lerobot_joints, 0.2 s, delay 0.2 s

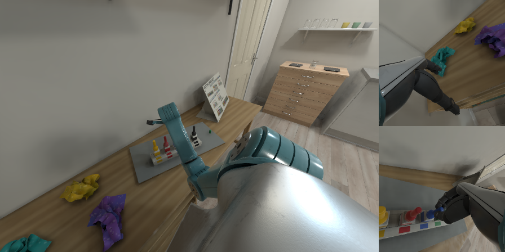R joints 26 10 22 118 -25 -109 30, 429 -474 924, 0 0 -100, 38 -93 0, 5, tips 15 35 124, 23 56 125, 6 55 125. L joints 12 9 -17 144 0 -114 19, 374 179 914, -6 0 -100, -100 0 6, 96, tips 15 12 123, 21 -106 124, 4 -106 125. Torso joints 302. Base. Head -60 38. Camera 113 -75 1370, 39 -68 -61, -87 -50 0
{"right_j1.pos": 26.3, "right_j2.pos": 9.9, "right_j3.pos": 22.4, "right_j4.pos": 117.5, "right_j5.pos": -24.5, "right_j6.pos": -108.8, "right_j7.pos": 29.5, "right_grip.pos": 5, "right_thumb_x.pos": 15.0, "right_thumb_y.pos": 35.4, "right_thumb_z.pos": 123.8, "right_index_x.pos": 23.4, "right_index_y.pos": 55.5, "right_index_z.pos": 124.6, "right_middle_x.pos": 6.3, "right_middle_y.pos": 55.3, "right_middle_z.pos": 125.1, "left_j1.pos": 12.1, "left_j2.pos": 9.2, "left_j3.pos": -16.8, "left_j4.pos": 143.8, "left_j5.pos": -0.3, "left_j6.pos": -113.7, "left_j7.pos": 18.9, "left_grip.pos": 100, "left_thumb_x.pos": 15.1, "left_thumb_y.pos": 12.0, "left_thumb_z.pos": 123.1, "left_index_x.pos": 21.2, "left_index_y.pos": -105.7, "left_index_z.pos": 124.2, "left_middle_x.pos": 4.1, "left_middle_y.pos": -106.2, "left_middle_z.pos": 125.3, "t1.pos": 301.9, "forward.pos": 0.0, "left.pos": 0.0, "turn_left.pos": 0.0, "pan.pos": -60.1, "tilt.pos": 37.9}

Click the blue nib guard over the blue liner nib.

{"right_j1.pos": 26.0, "right_j2.pos": 9.8, "right_j3.pos": 22.5, "right_j4.pos": 117.4, "right_j5.pos": -24.5, "right_j6.pos": -108.5, "right_j7.pos": 29.7, "right_grip.pos": 0, "right_thumb_x.pos": 14.5, "right_thumb_y.pos": 41.4, "right_thumb_z.pos": 121.8, "right_index_x.pos": 22.9, "right_index_y.pos": 53.5, "right_index_z.pos": 123.6, "right_middle_x.pos": 6.3, "right_middle_y.pos": 51.8, "right_middle_z.pos": 123.6, "left_j1.pos": 12.1, "left_j2.pos": 9.2, "left_j3.pos": -16.8, "left_j4.pos": 143.8, "left_j5.pos": -0.3, "left_j6.pos": -113.7, "left_j7.pos": 18.9, "left_grip.pos": 100, "left_thumb_x.pos": 15.1, "left_thumb_y.pos": 12.0, "left_thumb_z.pos": 123.1, "left_index_x.pos": 21.2, "left_index_y.pos": -105.7, "left_index_z.pos": 124.2, "left_middle_x.pos": 4.1, "left_middle_y.pos": -106.2, "left_middle_z.pos": 125.3, "t1.pos": 302.0, "forward.pos": -0.1, "left.pos": -0.2, "turn_left.pos": 0.0, "pan.pos": -60.1, "tilt.pos": 37.9}
